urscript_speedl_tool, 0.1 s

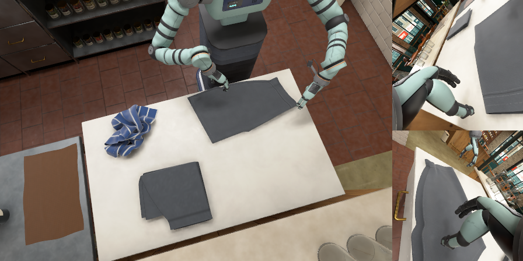R 75 982 520, 0 100 -1, 86 0 -52, 55, tips 13 6 105, 18 73 106, 3 73 105. L 457 978 433, 0 100 0, 54 0 84, 54, tips 13 -6 105, 18 -73 105, 3 -73 105. Base. Camera 1943, -4 96 28, 100 4 0

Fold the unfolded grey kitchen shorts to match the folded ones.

speedl(in_tool([0.081, 0.103, 0.005, 0.01, 0.00, -0.43]), a=5) # right
rq_move(94) # right
set_thumb([0.000, 0.000, 0.000]) # right
set_index([0.000, 0.000, 0.000]) # right
set_middle([0.000, 0.000, 0.000]) # right
speedl(in_tool([0.008, 0.002, 0.008, 0.00, 0.00, 0.12]), a=5) # left
rq_move(87) # left
set_thumb([0.000, 0.000, 0.000]) # left
set_index([0.000, 0.000, 0.000]) # left
set_middle([0.000, 0.011, 0.003]) # left
set_base([0.000, 0.000, 0.00])
